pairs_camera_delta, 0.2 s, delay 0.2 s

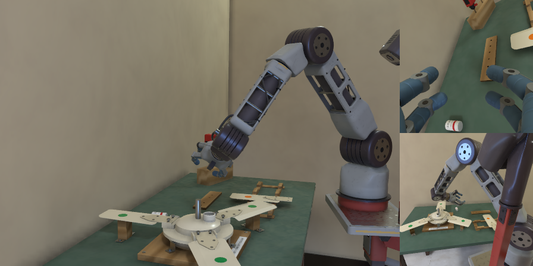R 30 98 1297, -20 30 93, 85 53 2, 58, tips 18 -41 146, 18 32 146, -18 32 146, -18 -34 146. Base. Camera 1264, 0 -99 -13

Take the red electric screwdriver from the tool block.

position x=+3 y=-24 z=+103 rotation rx=-12.0 ry=+26.0 rz=+15.5 grip=+1 thumb thumb_x=+0 thumb_y=+3 thumb_z=+0 index index_x=+0 index_y=+5 index_z=+1 middle middle_x=+0 middle_y=+6 middle_z=+1 ring ring_x=+0 ring_y=-5 ring_z=+1 | base forward=+0 left=+0 turn_left=+0.0
